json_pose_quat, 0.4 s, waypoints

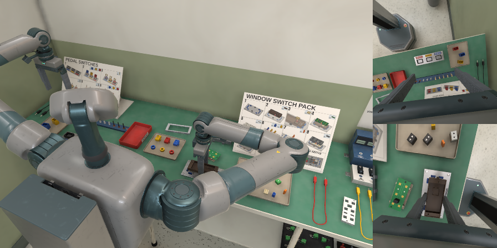R 472 -143 50, 0 0 -100, -100 -7 0, 53. L 436 588 301, 0 0 -100, 0 100 0, 128. Base. Camera -295 -442 992, 69 34 -64, 42 -91 -3
{"right": {"position": [0.472, -0.143, 0.050], "rotation": [0.001, 0.730, -0.684, 0.002], "gripper": 0.053}, "left": {"position": [0.436, 0.588, 0.301], "rotation": [0.001, 0.000, -1.000, 0.001], "gripper": 0.128}, "base": [0.000, 0.000, 0.000]}

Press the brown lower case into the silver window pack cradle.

{"right": {"position": [0.474, -0.142, 0.035], "rotation": [-0.001, 0.729, -0.685, 0.002], "gripper": 0.044}, "left": {"position": [0.436, 0.588, 0.300], "rotation": [0.000, 0.000, -1.000, 0.000]}}
